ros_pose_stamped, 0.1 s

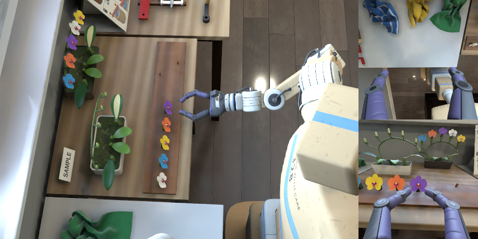R 409 -392 60, 98 -2 -21, -3 -100 0, 27, tips 0 -23 146, 0 21 146. L 452 279 389, 0 0 -100, 0 -100 0, 126, tips 0 75 146, 0 -74 147. Base. Camera 322 420 1664, 6 -43 -90, -100 -3 -5
right_pose: {position: {x: 0.4093, y: -0.3921, z: 0.0600}, orientation: {x: 0.778, y: -0.011, z: 0.628, w: 0.007}}
right_gripper: {position: 0.0273}
right_thumb: {thumb_x: 0.0000, thumb_y: -0.0225, thumb_z: 0.1459}
right_index: {index_x: 0.0000, index_y: 0.0214, index_z: 0.1464}
left_pose: {position: {x: 0.4521, y: 0.2793, z: 0.3887}, orientation: {x: -1.000, y: 0.000, z: -0.002, w: 0.001}}
left_gripper: {position: 0.1261}
left_thumb: {thumb_x: 0.0000, thumb_y: 0.0745, thumb_z: 0.1460}
left_index: {index_x: 0.0000, index_y: -0.0741, index_z: 0.1465}
base: {forward: 0.0000, left: 0.0000, turn_left: 0.000}

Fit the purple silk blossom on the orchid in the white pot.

right_pose: {position: {x: 0.4293, y: -0.3922, z: 0.0342}, orientation: {x: 0.778, y: -0.015, z: 0.628, w: 0.009}}
right_gripper: {position: 0.0275}
right_thumb: {thumb_x: 0.0000, thumb_y: -0.0228, thumb_z: 0.1460}
right_index: {index_x: 0.0000, index_y: 0.0219, index_z: 0.1473}
left_pose: {position: {x: 0.4523, y: 0.2792, z: 0.3887}, orientation: {x: -1.000, y: 0.000, z: -0.002, w: 0.000}}
base: {forward: 0.0001, left: -0.0002, turn_left: 0.000}
